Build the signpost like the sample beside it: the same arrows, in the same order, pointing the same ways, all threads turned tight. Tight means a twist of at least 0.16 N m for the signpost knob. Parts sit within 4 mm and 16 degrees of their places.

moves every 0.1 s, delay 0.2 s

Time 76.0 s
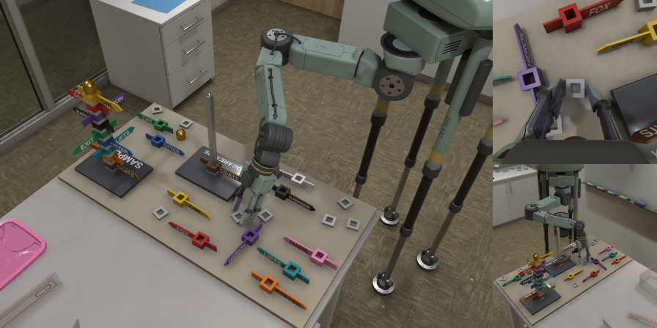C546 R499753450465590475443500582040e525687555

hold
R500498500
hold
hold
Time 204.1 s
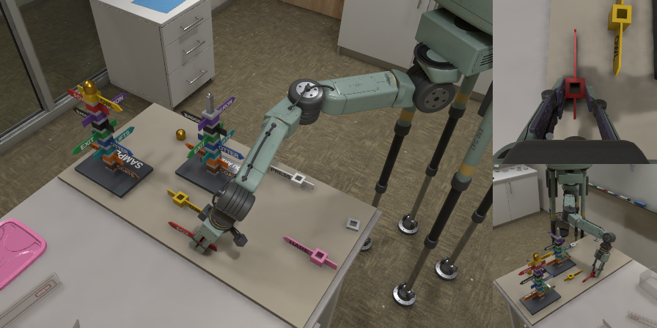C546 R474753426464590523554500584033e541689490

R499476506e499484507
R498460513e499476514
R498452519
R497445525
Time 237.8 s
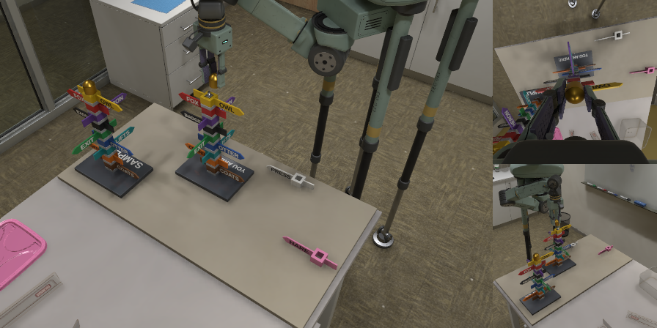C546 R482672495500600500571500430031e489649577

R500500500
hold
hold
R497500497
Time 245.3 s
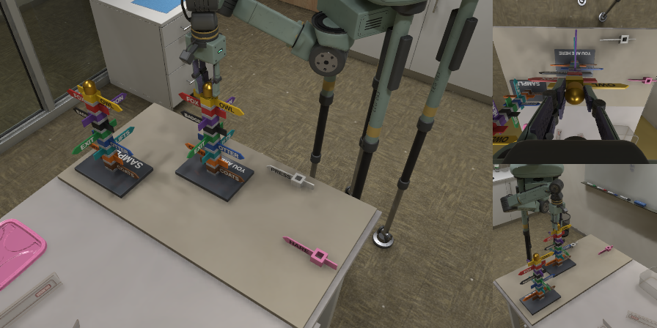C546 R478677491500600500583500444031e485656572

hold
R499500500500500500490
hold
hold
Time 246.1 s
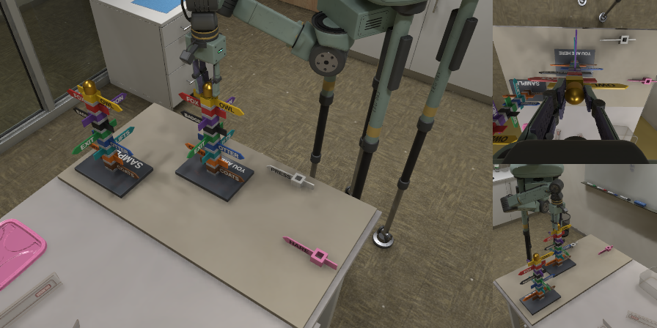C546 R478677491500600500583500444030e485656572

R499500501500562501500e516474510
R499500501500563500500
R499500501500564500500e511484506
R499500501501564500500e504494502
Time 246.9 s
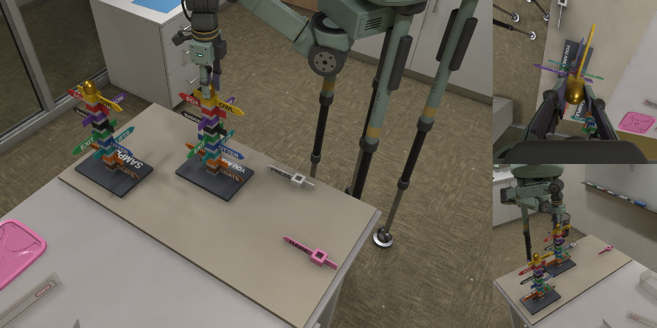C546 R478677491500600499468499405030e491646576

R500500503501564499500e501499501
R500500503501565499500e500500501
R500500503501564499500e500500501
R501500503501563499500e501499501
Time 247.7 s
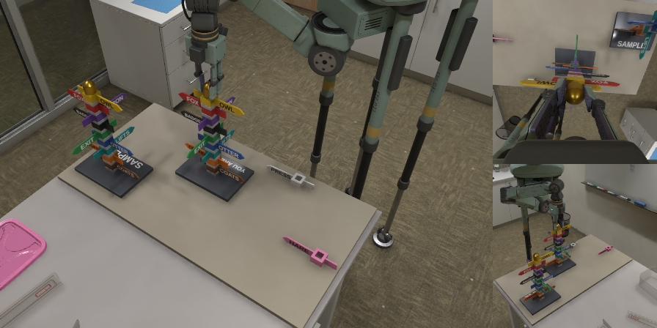C546 R478677491499600500420499560030e491645576

R502500502500564499500e500501501
R502500502499564499500e499503501
R502500501499563499500e500501502
R502500501499563499500e500500502
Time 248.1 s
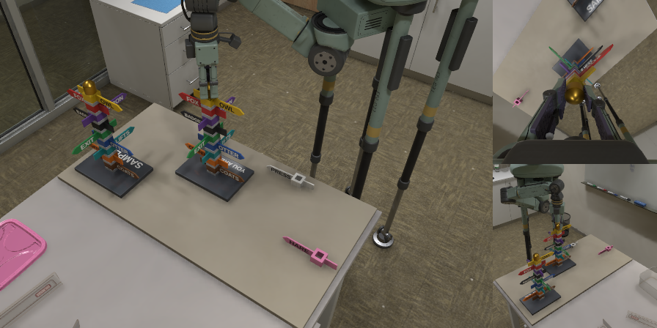C546 R478677491499600501495499600030e491645575

R502500501499562500500
R502500501499559500511e503497503
R502500500499539500500
R501500500499517500500
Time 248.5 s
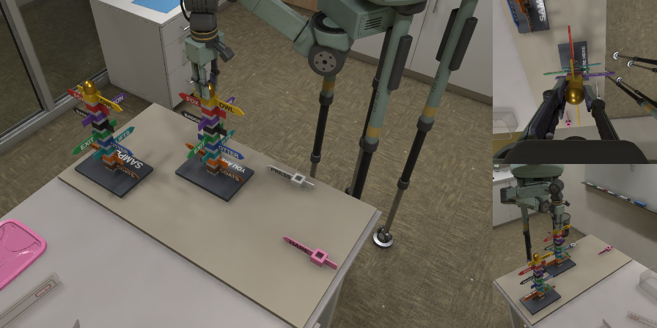C546 R478677491500600501574499568030e492645576

hold
R500500500500496500500
R500500500500475500500
R500500500500453500500
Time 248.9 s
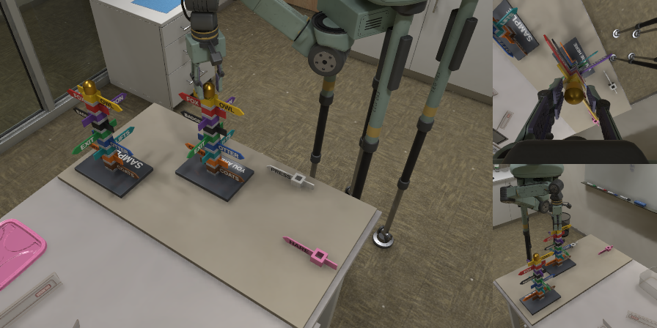C546 R478677491500600500592500538041e492644576

R500501500500439500500
R500501500500438501500e488520492
R500500499500437501500e495509496
R500499500500438500500e501498500
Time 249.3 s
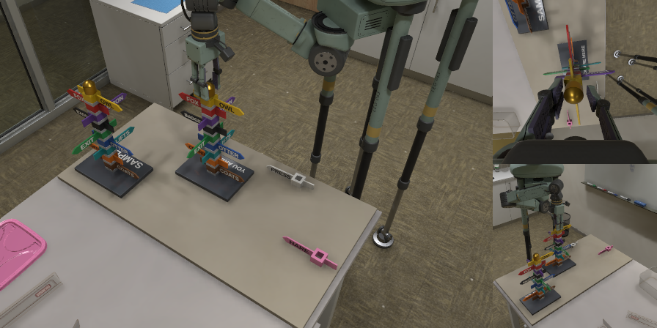C546 R478677491500600500559500581041e487652574

R500500500500437500500e499501499
R500500500500437500500e499501500
R500500500500438500500e501498500
R500500500500438500500e501498500
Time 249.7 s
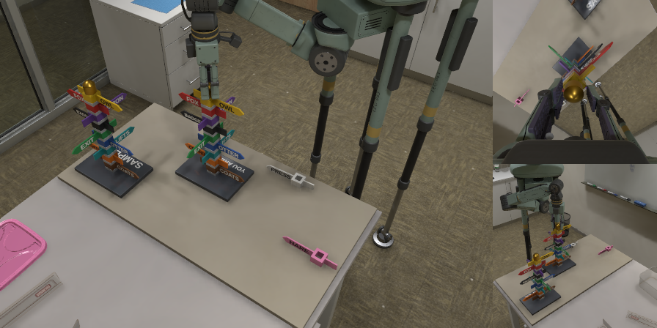C546 R478677491500600500485500599041e486654573

R500500500500436500500e501499501
R500500500500436501500e500500500
R500500500500437501500e499501499
R500500500500437500500e500500500
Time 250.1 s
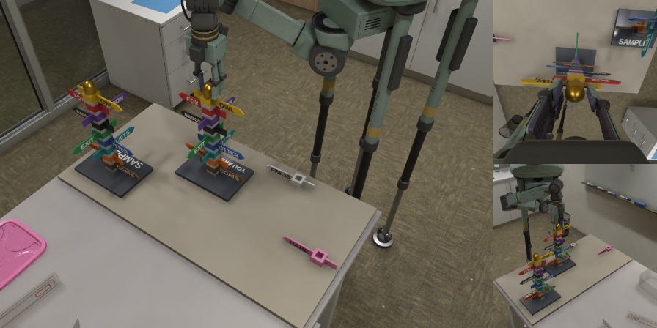C546 R478677491500600500414500551041e486654573

R500500500500437500500e502497501
R500500500500438500500e500501501
R500500500500437500500e499501500
R500500500500436500500e500499500
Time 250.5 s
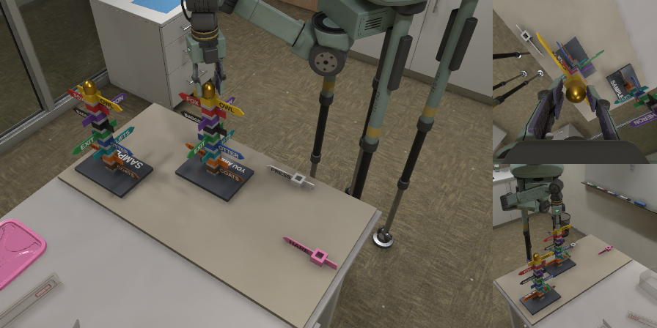C546 R478677491500600500411500455041e486654573

R500501500500438500500e499502499
R500500500500438500500e500501500
R500500499500436500500e501499500
R500500500500437501500e500500500
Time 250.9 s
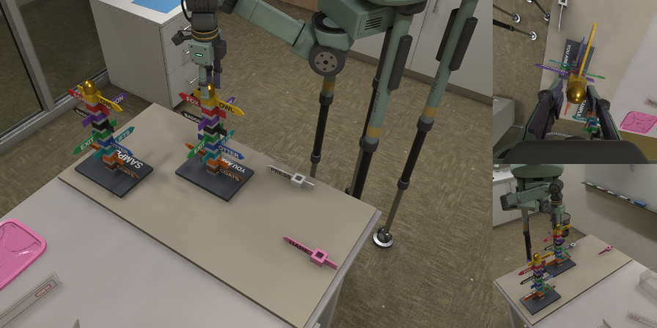C546 R478677491500600500477500403041e486654573

R500500500499437500500e501498501
R500500500500442500483e498503499
R500500500500462500500
R500500500500484500500
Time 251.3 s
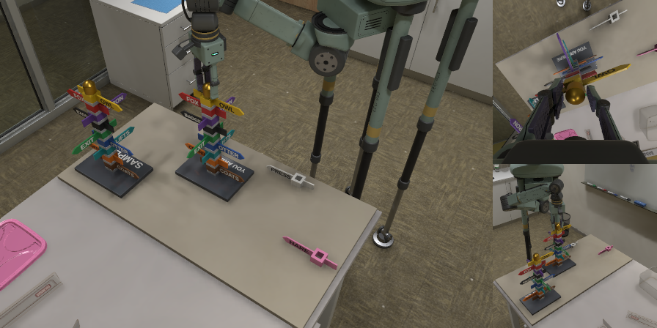C546 R478677491500600500562500422041e486654573

hold
hold
hold
R500500500500500500500
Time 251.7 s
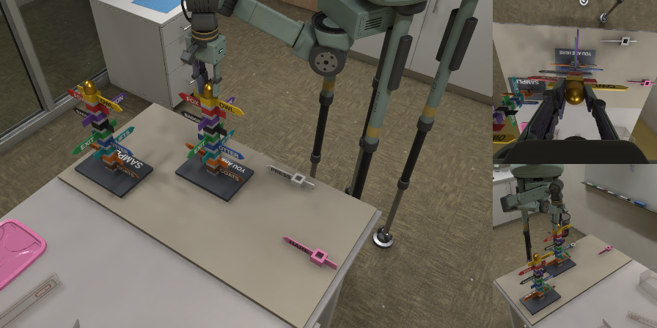C546 R478677491500600500585500447031e485656572

R500500500500500500490
hold
hold
hold
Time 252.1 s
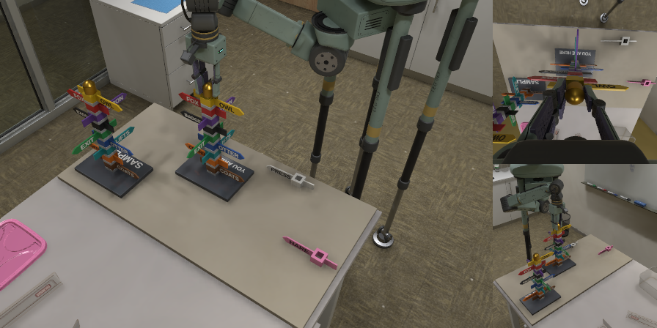C546 R478677491500600500585500447031e485656572

hold
R500500500500525500500e506489505
R500500500500549500500e512479509
R500500500500562500500e516474510
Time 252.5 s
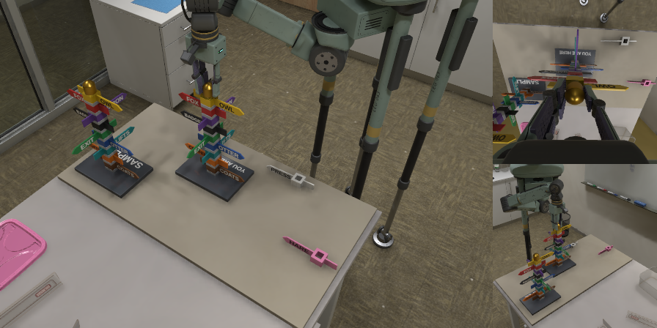C546 R478677491500600500584500445031e485656572

R499500501500563500500
R499500501500563500500e509487504
R499500501500563500500e501498501
R499500501500563500500e499501500
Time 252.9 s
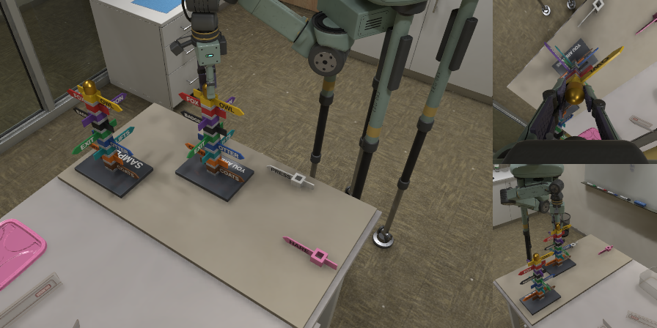C546 R478678491500600500513500401031e490647575

R499500502500563500500e501499501
R499500502500564500500e501500501
R499500502500564500500e499502501
R500500503500563500500e500500501
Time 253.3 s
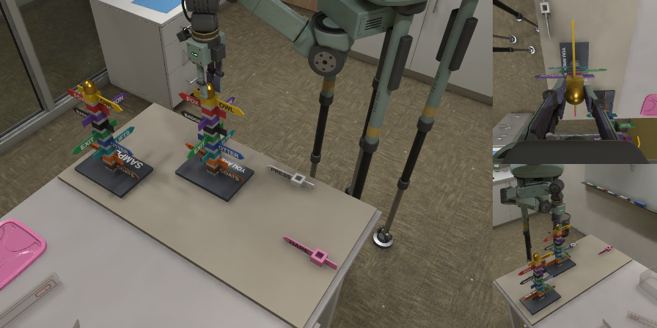C546 R478678491500600500431500427031e491646575

R500500503500564500500e501499502
R500500503500564500500e500501501
R500500503501562499500e500500500
R501500503501563499500e501498500
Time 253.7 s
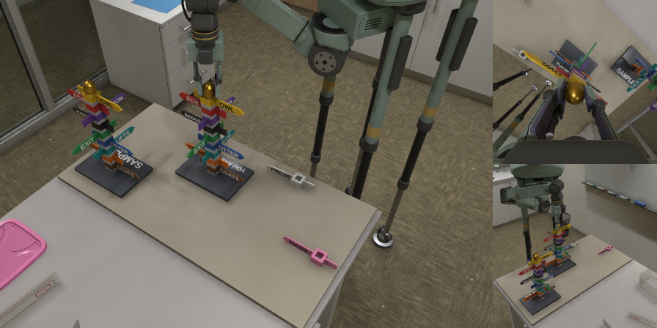C546 R478678491500600499400500497031e491646576

R501500503501564499500e500500500
R501500502501563499500e500501500
R501500502501563499500e501498500
R501500502501564500500e500499500
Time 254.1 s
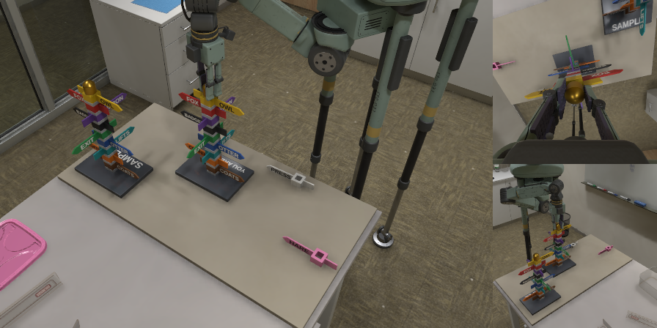C546 R478678491500600499442501582030e491646576

R501500502501563500500e499501500
R501500502500562499500e501499500
R501500502500563499500e501499500
R501500501500563499500e499501499
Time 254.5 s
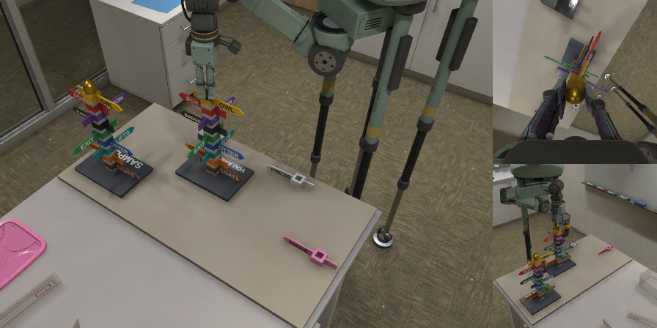C546 R478678491500600500527501596030e491646576

R501500501501558500511e501498500
R501500501501539500500
R500500501500516500500
hold
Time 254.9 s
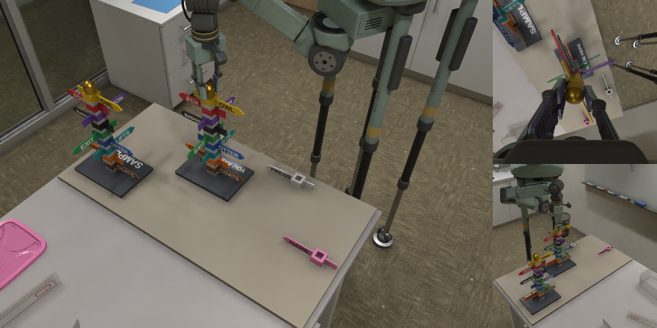C546 R478678491500600500586500552032e491645576

R500500500500496499500
R500499500500475500500
R500499500500452500500
R500501500500439500500e484525492
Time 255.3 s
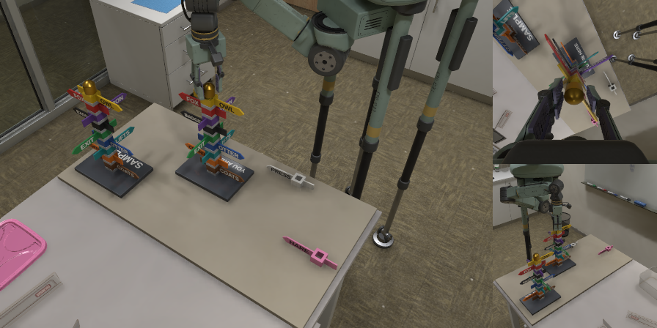C546 R478678491500600500590500543041e492645576

R500501500500438500500e489519493
R500500500500437500500e494510496
R500500500500437500500e498503498
R500500500500437501500e499501499
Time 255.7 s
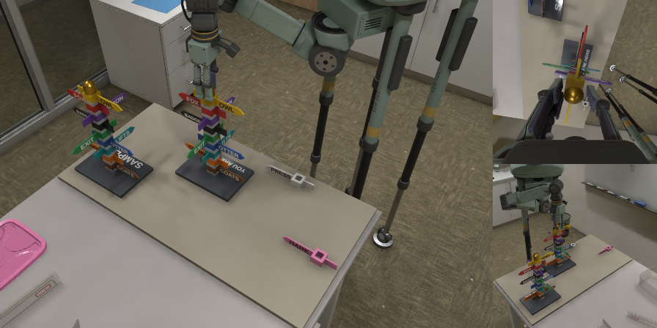C546 R478678491500600500529500596041e486653574

R500500500500438501500e501499500
R500500500500436500500e500500499
R500500500500438500500e499501498
R500500500500436500500e500499500
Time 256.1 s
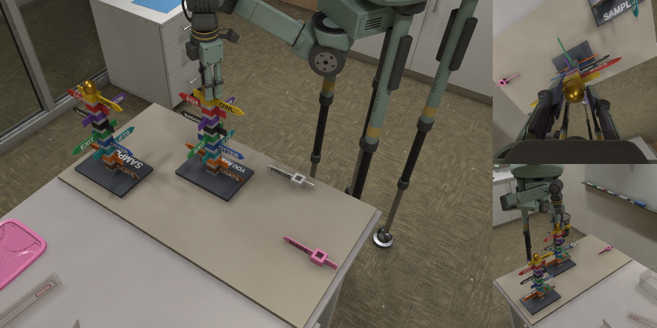C546 R478678491500600500445500583041e486654573

R500500500500436500500e502496501
R500500500500437500500e500500499
R500500500500438501500e500500499
R500500500500438501500e500500500
